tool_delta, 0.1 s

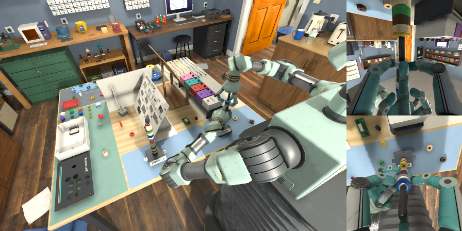R 280 612 718, 0 100 0, 97 0 -25, 40, tips 0 -28 132, 24 13 133, -24 14 133. L 273 663 719, 48 18 86, -80 49 35, 27, tips 0 16 138, 20 -16 151, 19 10 120. Base. Camera 857, -4 70 71, 100 5 0

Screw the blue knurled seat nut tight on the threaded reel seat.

R500501500500500500497t500503501i497499500m502499500 L501496500501500500485t500486492i489514495m500500500 B500500500
